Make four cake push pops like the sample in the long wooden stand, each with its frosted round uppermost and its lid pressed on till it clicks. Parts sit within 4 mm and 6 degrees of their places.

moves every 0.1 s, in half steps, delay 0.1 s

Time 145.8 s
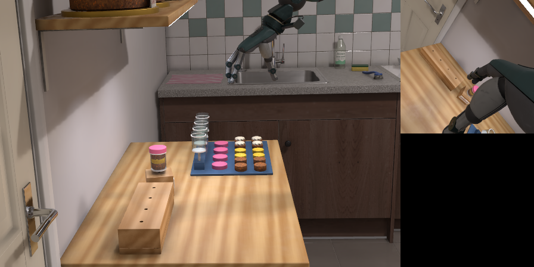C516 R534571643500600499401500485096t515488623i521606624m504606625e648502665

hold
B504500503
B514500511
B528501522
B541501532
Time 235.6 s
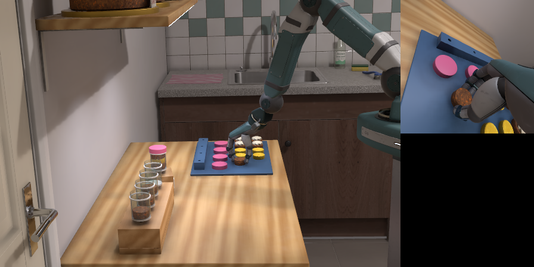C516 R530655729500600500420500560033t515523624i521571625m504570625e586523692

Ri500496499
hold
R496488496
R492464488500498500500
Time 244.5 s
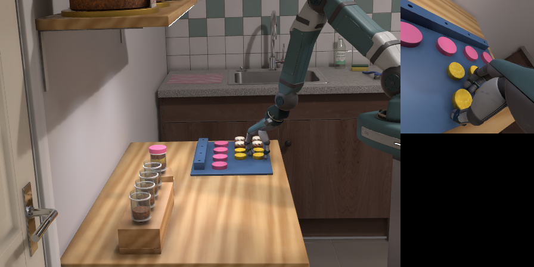C516 R547656744500600500432500573049t515515624i521579625m504579625e594522700

hold
Rt500505500i500490500m500490500
hold
Rt500505500i500495500m500495500
Rt500504500i500497500m500497500
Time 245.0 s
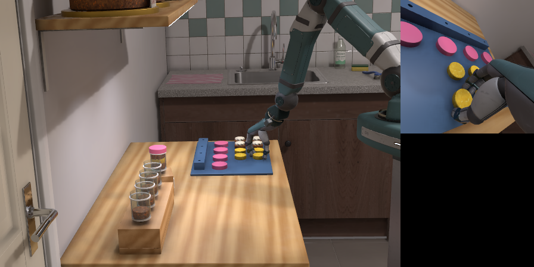C516 R547656744500600500432500573038t515518624i521571625m504571625e593522700

Rt499500500i500499500m500499500
Rt500503500i500496500m500497500
Rt500505499i500496499m500498499
Rt501507499i500496499m500497499
Rt501508499i500496499m500497499
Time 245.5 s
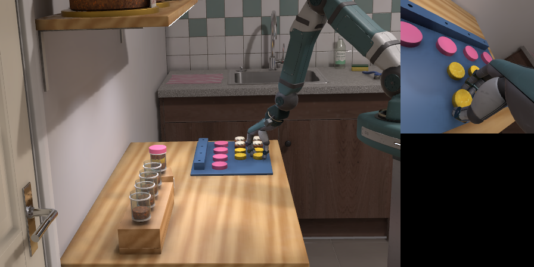C516 R547656744500600500432500573035t515520624i521569625m504570625e593522700

hold
Rt500506499
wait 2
R496474490500498500500
R488450478500494500500
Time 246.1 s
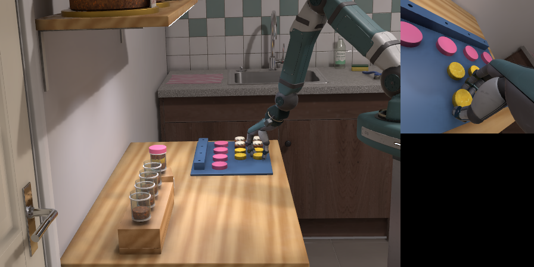C516 R547656744500600500432500573034t515521624i521569625m504569625e593522700

R473448450500488500500
R459458423500482500500
R449466409500478500500
R447472405500476500500
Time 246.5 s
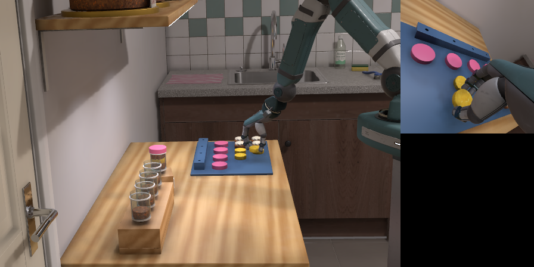C516 R542646734500600500425500567034t515521624i521569625m504569625e595514691

R447476403500474500500
R445476401500474500500
R443476401498476500500
R445476401498476500500
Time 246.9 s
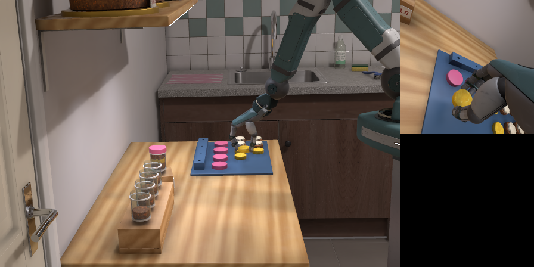C516 R531640713500600501414500551034t515521624i521569625m504569625e593510680

R445476401500476500500
R445474399500476500500
R445474399498476500500
R447476399500476500500
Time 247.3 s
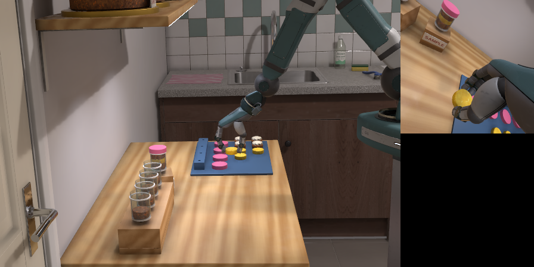C516 R520635692500600500406500534034t515521624i521569625m504569625e592507669

R447476401500476500500
R445474401498478502500
R445474399498478502500
R449476401500478500500
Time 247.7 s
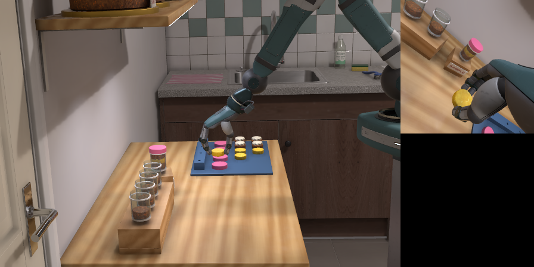C516 R508629672500600500401500517034t515521624i521569625m504569625e591507661

R449476401500478500500
R447476401498480500500
R447476399498482500500
R449476401498482500500
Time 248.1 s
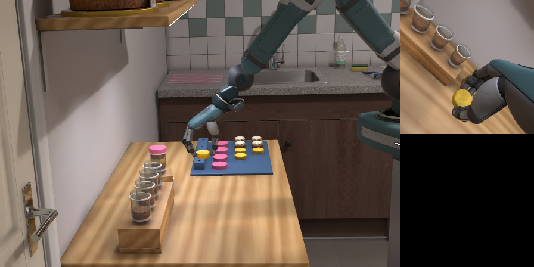C516 R497624651500600500400500501034t515521624i521569625m504569625e588508653

R449476401500482502500
R449480401500482502500
R449484401500484500500
R449490399498484500500
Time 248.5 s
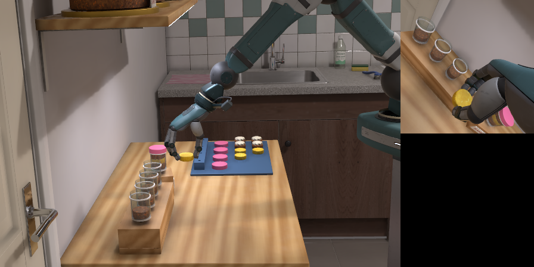C516 R486619629500600501401500487034t515521624i521569625m504569625e583512645

R447494399498486502500
R447498401500486502500
R449498401500486502500
R449500401500488502500
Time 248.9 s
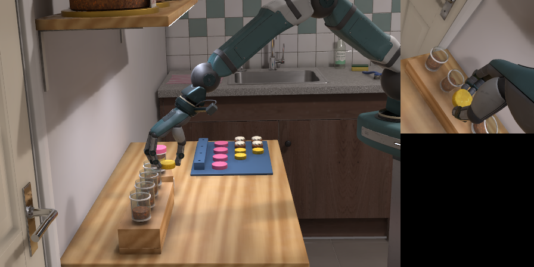C516 R474617608500600500403501476034t515521624i521569625m504569625e576521637

R449500405500488500500
R453502411500490500500
R463506431498492502500
R475508452
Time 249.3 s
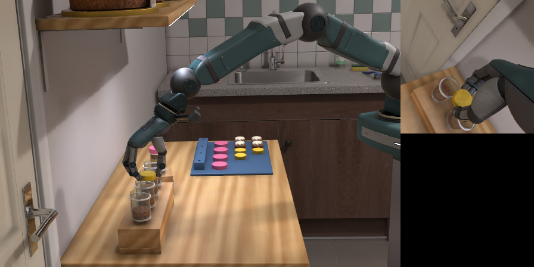C516 R463618587501600501406501467034t515521624i521569625m504569625e568536628

R488504476498498502500
hold
hold
hold
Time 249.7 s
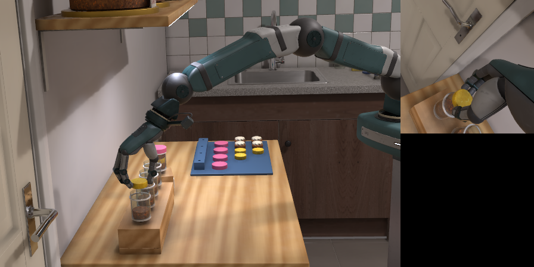C516 R460619581500600500406500465034t515521624i521569625m504569625e565542625

R500508500
R500516500
R500520500
R500518500t501505500i500497500m500498500
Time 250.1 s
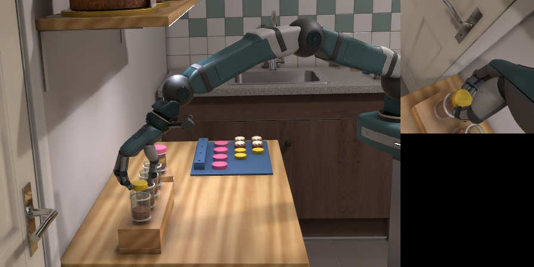C516 R460620581500600500406500465034t515521624i521569625m504569625e565543625

R500510500t500502500i500499500m500499500
Rt500499500i500501500m500501500
Rt500497500i500503500m500503500
Rt500495500i500505500m500506500
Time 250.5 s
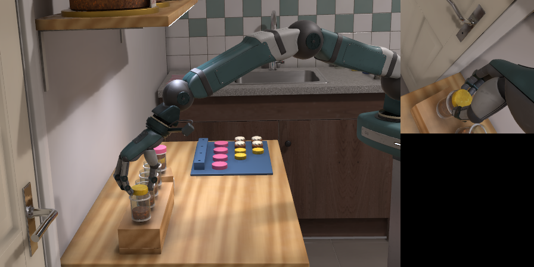C516 R460623581500600500406500465035t515520624i521570625m504570625e565544624

Rt500493500i500508500m500510500
Rt500497500m500508500
Rm500504500
hold
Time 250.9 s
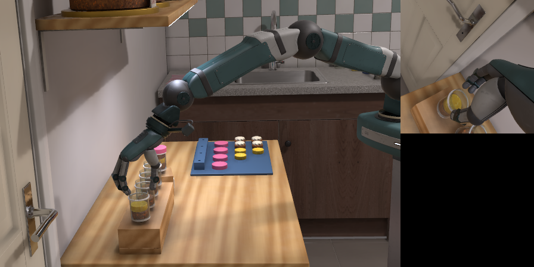C516 R460623581500600500406500465049t515514624i521577625m504579625e565544624

hold
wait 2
R508484518500502500500
R521468538500504500500
R535472566500506500500
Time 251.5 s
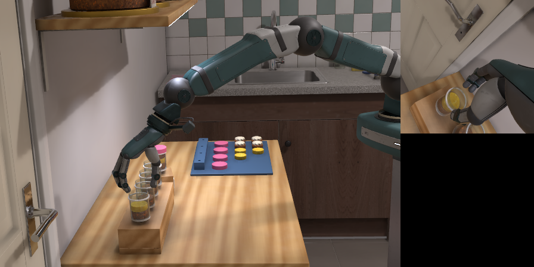C516 R461621583500600500406500466049t515515624i521578625m504579625e565542625

R543488587500510500500
R547498595500512498500
R549500599500514498500
R549500601500514500500
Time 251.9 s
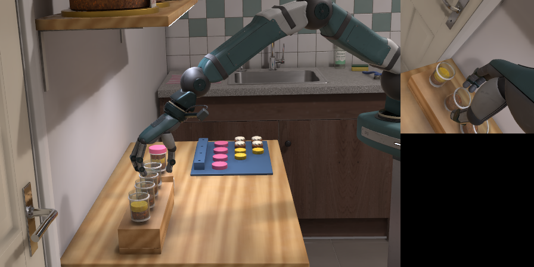C516 R471618602500600500404500473049t515515624i521578625m504579625e572527633

R549500601502514498500
R547502601502514498500
R547504601500516498500
R549510601500518498500
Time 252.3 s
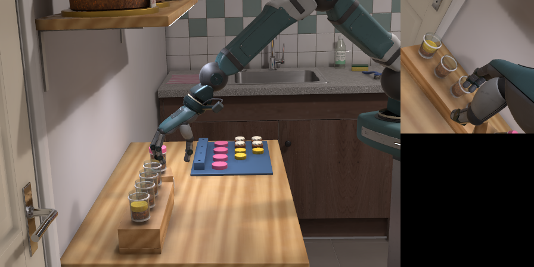C516 R481618623500600500401500484049t515515624i521578625m504579625e580516642

R549516601500518500500
R547518601502518500500
R547520601502518498500
R549520601500518498500
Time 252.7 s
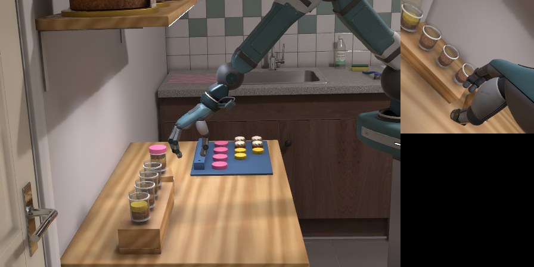C516 R492622645499600500400499498049t515515624i521578625m504579625e585510650

R549520601500520498500
R549518601500520500500
R549520601502520500500
R549520601500522500500
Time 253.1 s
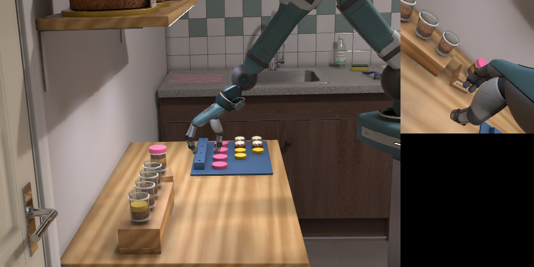C516 R502626666500600500401500513049t515515624i521578625m504579625e589508658

R549520603500524500500
R549520603500522498500
R549520601502522498500
R549520603502524500500
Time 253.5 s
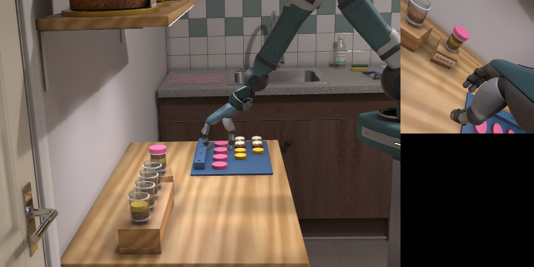C516 R513630688500600500405500530049t515515624i521578625m504579625e592507666

R551520603500524500500
R551520601500524500500
R551520601500524500500
R551520601500524500500
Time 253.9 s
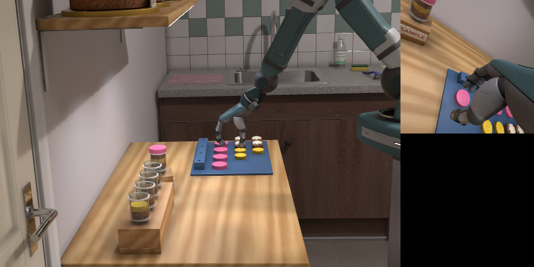C516 R523635709500600500412500547049t515515624i521578625m504579625e593508675

R551520603502524500500
R551520603502522500500
R553520601500522498500
R553520601500524498500
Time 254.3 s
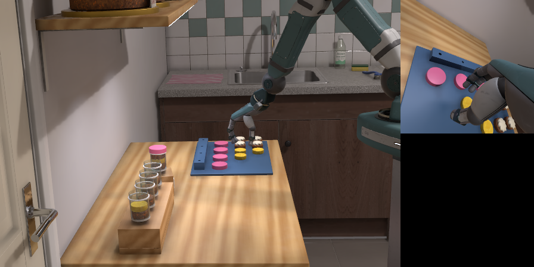C516 R534639731500600500422500562049t515515624i521578625m504579625e595511685

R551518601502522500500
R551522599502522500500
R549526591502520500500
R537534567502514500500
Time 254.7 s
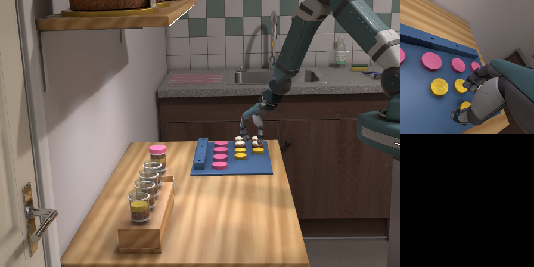C516 R544644752500600499434500575049t515515624i521578625m504579625e597516696

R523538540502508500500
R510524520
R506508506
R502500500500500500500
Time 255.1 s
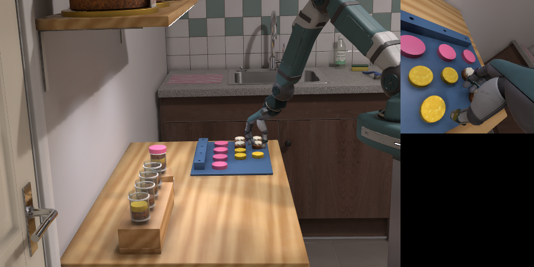C516 R548650760500600500438500578049t515515624i521578625m504579625e597522703

hold
hold
R498484490500498500500
R498472476500496500500
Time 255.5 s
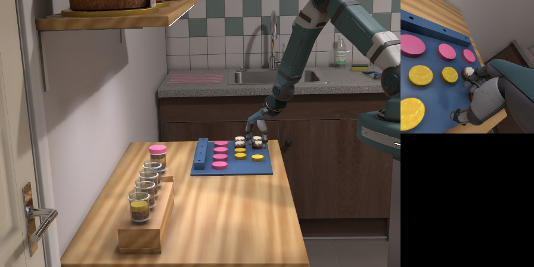C516 R548650759500600500438500578049t515515624i521578625m504579625e598522703

R495484452500494500500
R491502436500490500500
R491516444500490500500
R493520460500494500500
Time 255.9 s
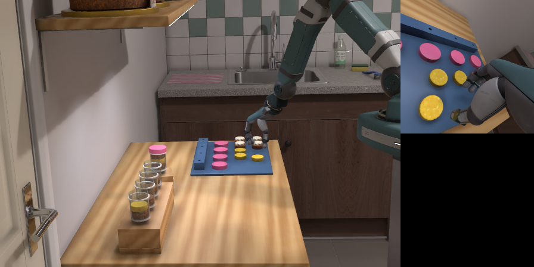C516 R547648749500600500433500574049t515515624i521578625m504579625e598518698

R496514478
hold
hold
R500500498
R500498496
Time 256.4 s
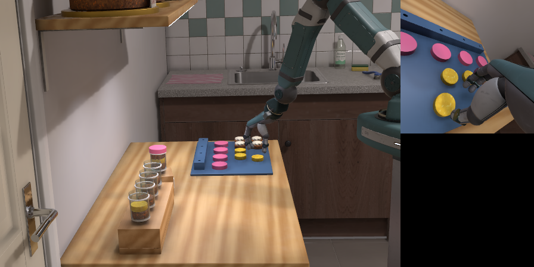C516 R546650745500600500432500573049t515515624i521578625m504579625e596519698

R498492486500498500500
R498488476500494500500
R496496472500494500500
R496510474500496500500
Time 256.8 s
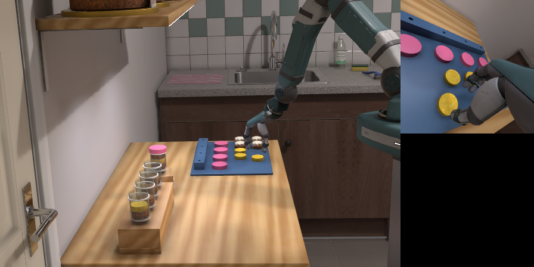C516 R546649742500600500430500572049t515515624i521578625m504579625e596517696

R498512484
R498504494
hold
hold
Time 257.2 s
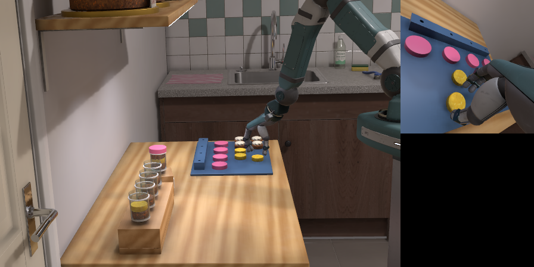C516 R546650738500600500429500570049t515515624i521578625m504579625e595517695

hold
R500504500
R500508500
R500510500
R500510500
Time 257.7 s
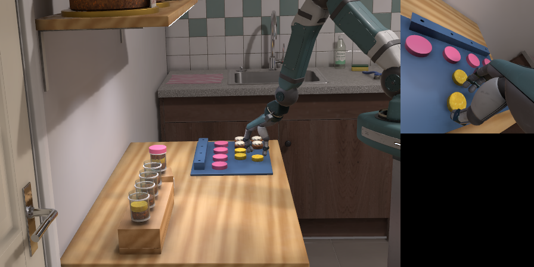C516 R546651738500600500429500570049t515515624i521578625m504579625e594518695

R500510500
R500512500
R500512500
R500510500
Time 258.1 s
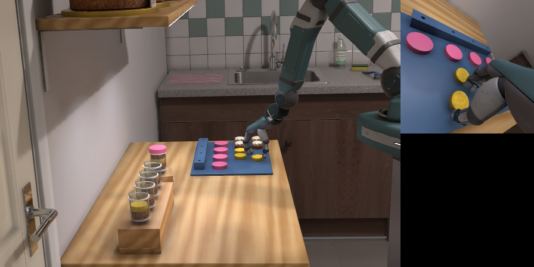C516 R546653738500600500429500570049t515515624i521578625m504579625e593520697

R500510500
R500510500
hold
hold
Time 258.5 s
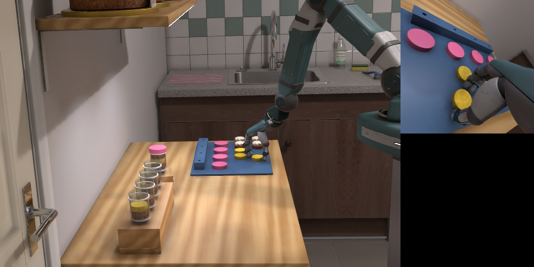C516 R546656738500600500429500570049t515515624i521578625m504579625e592521698

Rt500506500i500495500m500494500
Rm500489500
Rt500506500i500495500m500495500
Rt500505500i500495500m500495500
